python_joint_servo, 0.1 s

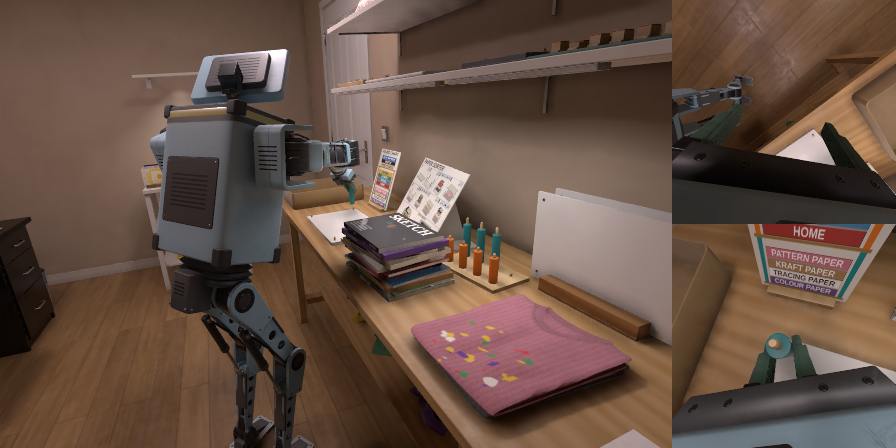R joints 102 -1 -97 50 56 -65 69, 702 -19 117, 57 -8 -82, -14 -99 0, 23. L joints 122 66 -82 127 105 -103 -28, 363 295 296, 2 2 -100, 100 -2 2, 110. Torso joints 466. Base. Camera -791 -989 535, 77 56 -31, 56 -82 -7
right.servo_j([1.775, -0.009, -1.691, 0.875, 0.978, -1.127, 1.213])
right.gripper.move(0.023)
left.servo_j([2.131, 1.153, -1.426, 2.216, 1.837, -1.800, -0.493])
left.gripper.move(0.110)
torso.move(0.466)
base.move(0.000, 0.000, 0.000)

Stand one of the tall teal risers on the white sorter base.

right.servo_j([1.775, -0.005, -1.691, 0.881, 0.977, -1.128, 1.215])
right.gripper.move(0.000)
